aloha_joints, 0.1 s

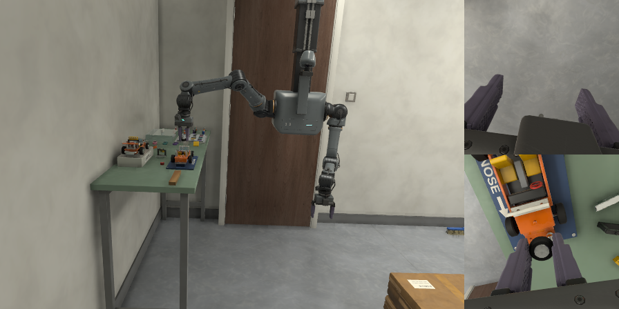R joints 127 23 107 74 67 41 -9, 383 -690 971, -1 0 -100, -2 -100 0, 28. L joints 6 -2 -18 88 -3 -94 21, 451 108 583, 0 0 -100, 0 -100 0, 94. Torso joints 286. Base. Camera 2078 -379 1325, -97 -2 -25, -3 100 5
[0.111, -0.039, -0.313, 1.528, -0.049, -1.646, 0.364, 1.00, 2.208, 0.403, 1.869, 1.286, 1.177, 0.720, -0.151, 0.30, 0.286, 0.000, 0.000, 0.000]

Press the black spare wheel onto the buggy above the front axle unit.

[0.110, -0.040, -0.312, 1.529, -0.049, -1.646, 0.363, 1.00, 2.145, 0.395, 1.902, 1.279, 1.167, 0.670, -0.198, 0.00, 0.286, 0.000, 0.000, 0.000]
